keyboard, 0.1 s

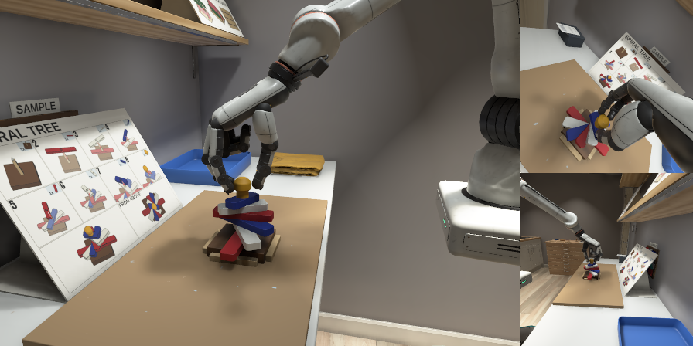R -34 196 631, 1 100 0, -100 1 -7, 32, tips 20 38 177, 37 91 178, 6 90 177, -14 59 87, -31 57 79. Base. Camera 354, 0 28 96, 100 0 0

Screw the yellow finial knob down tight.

> x7 thumb 0 3 0 index -1 -2 0 middle 1 -2 0
